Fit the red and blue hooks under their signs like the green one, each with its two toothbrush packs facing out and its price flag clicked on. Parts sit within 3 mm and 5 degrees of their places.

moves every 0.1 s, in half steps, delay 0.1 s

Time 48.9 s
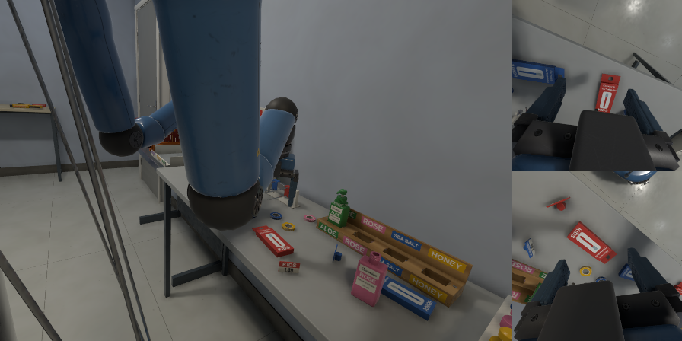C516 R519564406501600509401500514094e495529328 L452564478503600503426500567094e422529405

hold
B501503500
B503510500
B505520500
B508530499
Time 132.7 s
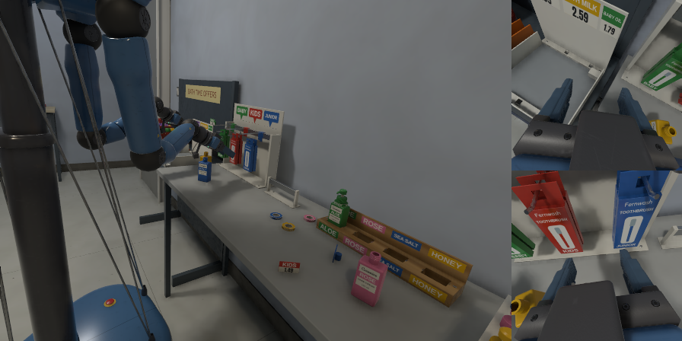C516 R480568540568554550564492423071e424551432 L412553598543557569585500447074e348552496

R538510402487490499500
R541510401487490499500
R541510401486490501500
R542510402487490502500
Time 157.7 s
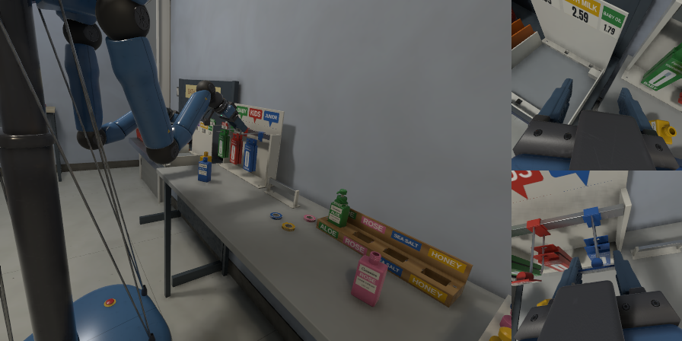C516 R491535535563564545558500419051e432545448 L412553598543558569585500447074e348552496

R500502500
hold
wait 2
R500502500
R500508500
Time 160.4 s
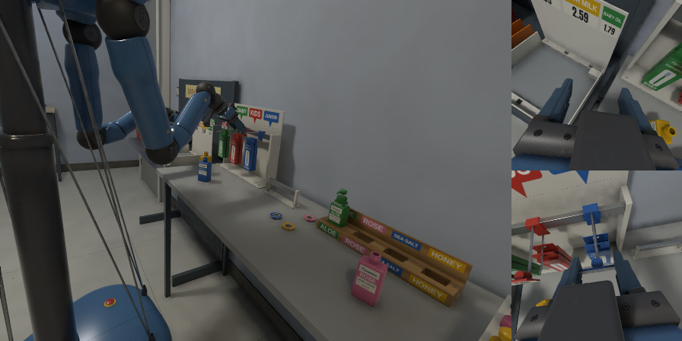C516 R491536535563563545558500419051e432546448 L412553598543557569585500447074e348552496

hold
R500504500
hold
hold
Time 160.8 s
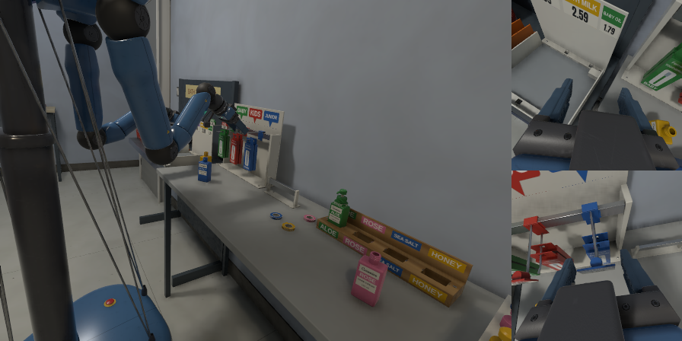C516 R491537535563564545558500419072e432546448 L412553598543558569585500447074e348552496

R498496499
R495490497
R489484491
R479470484
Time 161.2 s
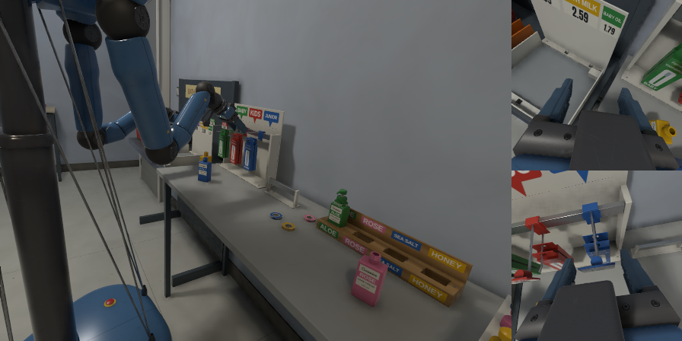C516 R489535534563564545558500419072e432546448 L412553598543558569585500447074e348552496

R469460478500500500522
R459460472502500497500
R451468465503500495500
R446476462503500495500
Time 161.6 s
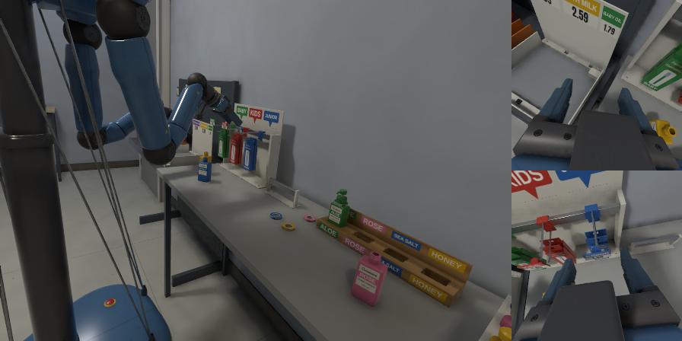C516 R481526528564562546558500419072e429547446 L412553598543558569585500447074e348552496

R447484463506500494500
R460490470506500494500
R474494481
R489498491501502498500
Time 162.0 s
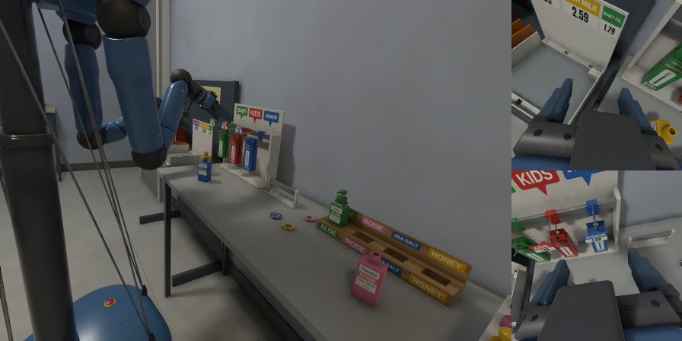C516 R471524521566558548558500419094e425549440 L412553598543557569585500447074e348552496

hold
hold
hold
hold
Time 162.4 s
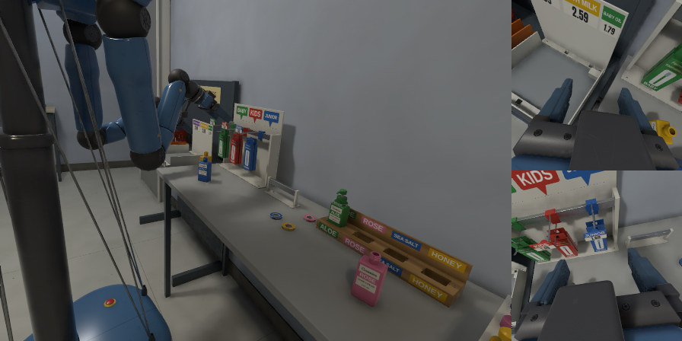C516 R471524521567557547558500418094e424549440 L412553598543558569585500447074e348552496

hold
hold
hold
hold
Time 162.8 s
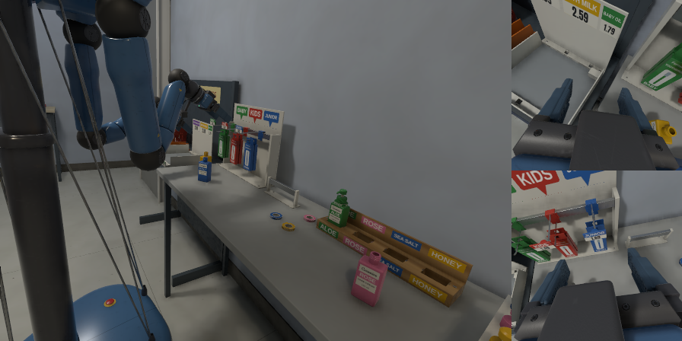C516 R471524521567557547558500418094e424549440 L412553598543557569585500447074e348552496

hold
hold
hold
hold
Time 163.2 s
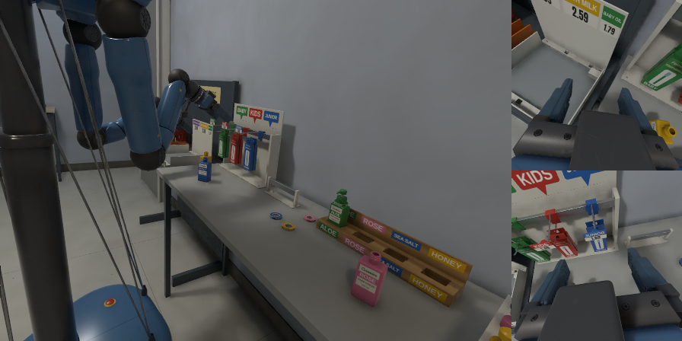C516 R471524521567557547558500418094e424549440 L412553598543558569585500447074e348552496

done
